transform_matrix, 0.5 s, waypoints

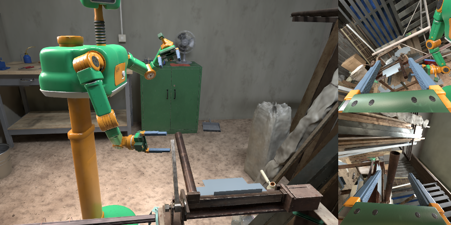R 352 -80 89, 98 -9 15, -16 -15 97, 80. L 338 107 409, 20 -94 -28, -92 -9 -38, 80. Camera 474 -912 554, -12 92 -36, 99 14 2
right matrix: 0.067 -0.164 0.984 0.352 0.984 -0.155 -0.093 -0.080 0.168 0.974 0.151 0.089; gripper: 0.080
left matrix: -0.329 -0.922 0.202 0.338 -0.335 -0.086 -0.938 0.107 0.883 -0.377 -0.281 0.409; gripper: 0.080

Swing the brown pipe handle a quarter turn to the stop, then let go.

right matrix: 0.058 -0.172 0.983 0.340 0.984 -0.156 -0.085 -0.078 0.168 0.973 0.160 0.100
left matrix: -0.329 -0.922 0.204 0.340 -0.335 -0.088 -0.938 0.108 0.883 -0.377 -0.280 0.408
